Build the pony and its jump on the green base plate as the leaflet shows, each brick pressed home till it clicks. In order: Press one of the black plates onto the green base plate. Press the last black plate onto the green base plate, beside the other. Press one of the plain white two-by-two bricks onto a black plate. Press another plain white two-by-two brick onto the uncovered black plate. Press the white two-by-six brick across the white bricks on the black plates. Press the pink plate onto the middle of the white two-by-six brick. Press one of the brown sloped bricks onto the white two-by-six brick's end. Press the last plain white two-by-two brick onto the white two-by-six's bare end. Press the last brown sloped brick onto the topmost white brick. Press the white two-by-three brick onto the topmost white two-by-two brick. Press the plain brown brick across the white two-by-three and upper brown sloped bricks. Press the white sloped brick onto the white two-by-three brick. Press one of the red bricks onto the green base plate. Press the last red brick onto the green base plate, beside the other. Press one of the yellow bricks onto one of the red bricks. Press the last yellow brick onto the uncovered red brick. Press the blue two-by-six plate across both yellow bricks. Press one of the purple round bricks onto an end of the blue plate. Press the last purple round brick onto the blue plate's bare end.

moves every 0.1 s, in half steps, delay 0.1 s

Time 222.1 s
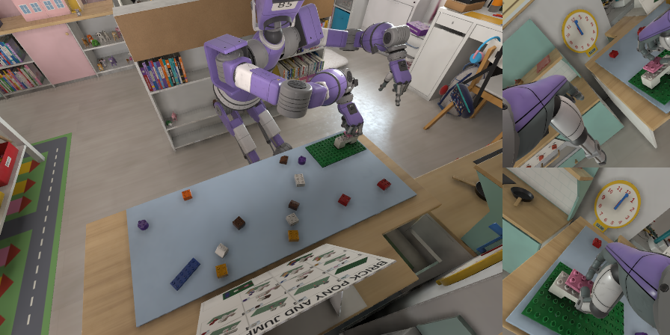C550 R592670433501600500545500411008t518530607i518562608m506545563r490543556e528606404 L637648467500600500472500596071t515512623i515396624m506456574r490459566e614628557

R500508500500500500500t498500499i501495497
Rt498499499i501496497m500500502r500499501
Rr500499502
Rm500499503r500499503
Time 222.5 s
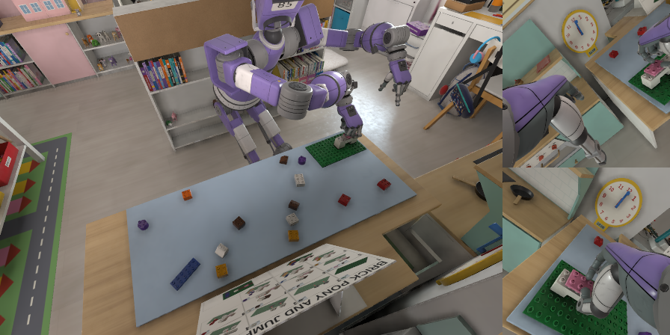C550 R592671433500600500545500411009t516529607i518561607m506545564r490543557e528607404 L637648467500600500472500596071t515512623i515396624m506456574r490459566e614628557

R498500500t500501499
R496502501498498500500
hold
R500504500
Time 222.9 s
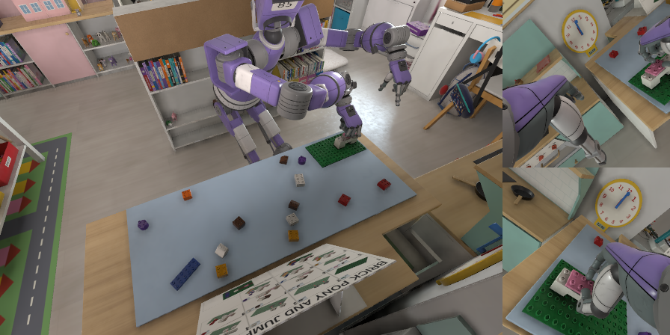C550 R592672433501600499546499411009t516528607i518560607m506544566r490542559e528607404 L637648467500600500472500596071t515512623i515396624m506456574r490459566e614628557

R502504500
hold
R500502502
R498502502
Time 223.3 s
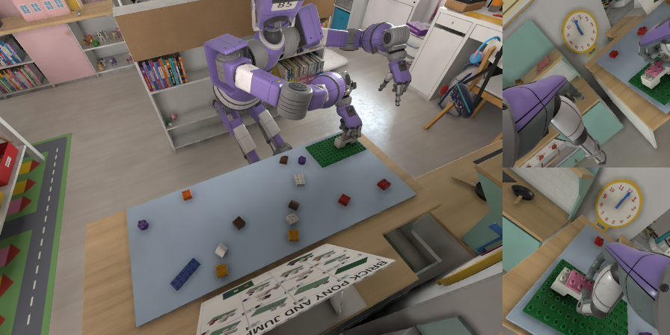C550 R592672433501600499545499411009t516529606i518561607m506544566r490542559e528607404 L637648467500600500472500596071t515512623i515396624m506456574r490459566e614628557

Rt500502499i500497499m500500501
R496500497500500502500m500501500
R499502496t501503499i501496499m500501499r500500499
R503502496m500501498r500500498
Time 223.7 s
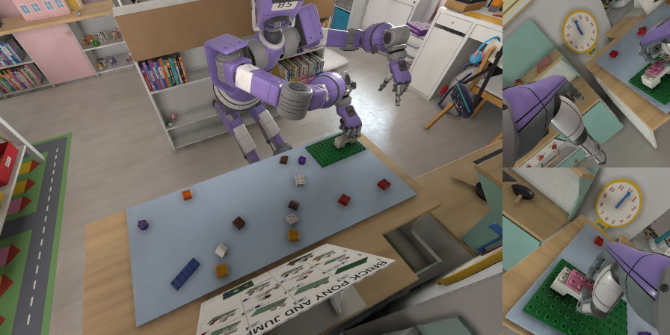C550 R591672433500600499545499411009t517529607i518561607m506544566r490542559e528607404 L637648467500600500472500596071t515512623i515396624m506456574r490459566e614628557

R504502501t500501499i501496499m500500499r500500499
R502504502t499501498i501495498
R502516502t499502498
R500530502t499503498m500500499r500500499e502510502
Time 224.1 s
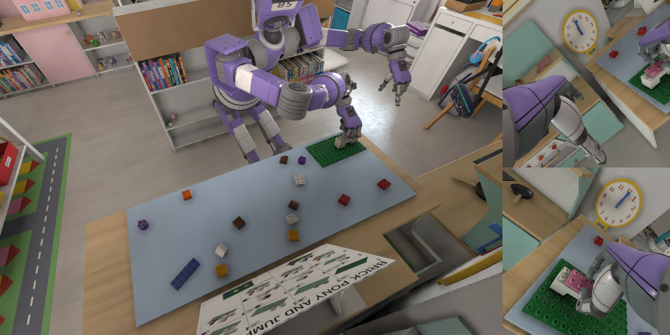C550 R592673433500600499545499411009t517529606i518561607m506545565r490542558e528608404 L637648467500600500472500596071t515512623i515396624m506456574r490459566e614628557

R500534502t499504499i501494498m500500498r500501499
R500534500t500504498
R500534500r500501499
hold
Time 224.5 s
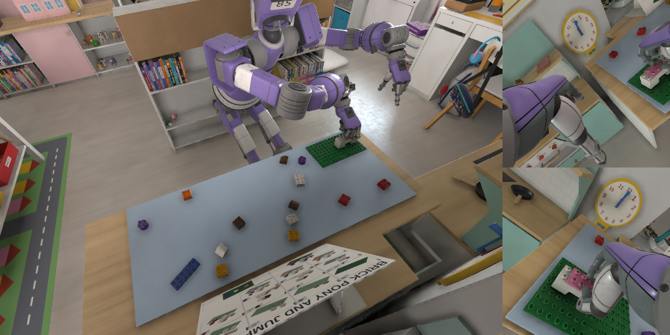C550 R592674433502600499545498411008t517531605i518563606m506545563r490543556e528608404 L637648467500600500472500596071t515512623i515396624m506456574r490459566e614628557

hold
R500518498t500502500i500495500
R500506500t500501500i500499500
R500502500t500499500i500501500
R500496500t500498500i500502500
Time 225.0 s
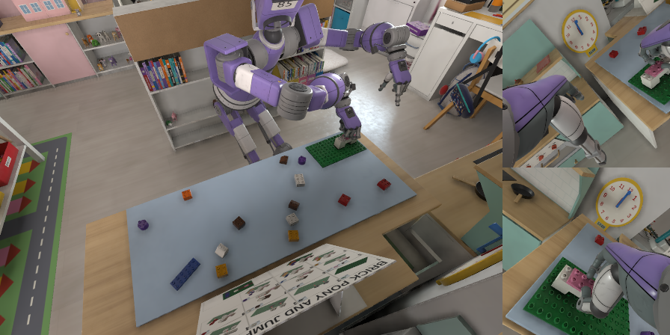C550 R592674433500600499545499411008t517531605i518563606m506545563r490543556e528608404 L637649467500600500472500596071t515512623i515396624m506456574r490459566e614628557

R500480500t500497500i500503500
R500464500t499496500i499504500m500500501r500499501
R500450500t499491501i499509501m500499505r500498505e496466497
R500444500t498490501i499511501m500500506r500497507
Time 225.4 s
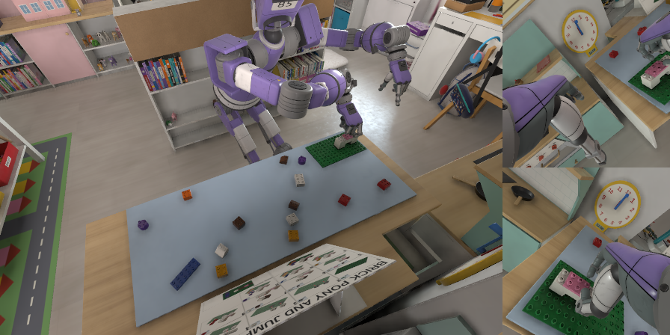C550 R591667433500600499545499411017t517525605i517569607m506544565r490542558e527603404 L637648467500600500472500596071t515512623i515396624m506456574r490459566e614628557

R500462500t499492501i499508501m500500506r500498506
R500486500m500500506r500499505
hold
Rm500500503
